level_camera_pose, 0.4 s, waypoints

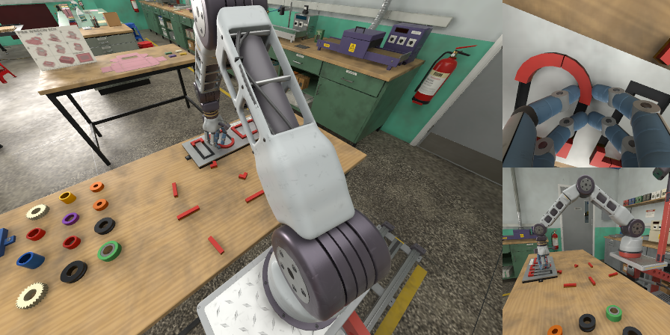R -161 542 656, 1 100 2, -51 2 -86, 12, tips 18 -14 146, 18 14 146, -18 8 146, -18 -6 147. Base. Head -36 47. Camera 574, 0 74 68, 100 0 0
R460635414501600502449502414012t500500500i500500500m500500500r500500500 B500500500 E500500

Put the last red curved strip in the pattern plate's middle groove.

R460634414502600501449502414034t500488500i500513500m500516500r500482500 E501500
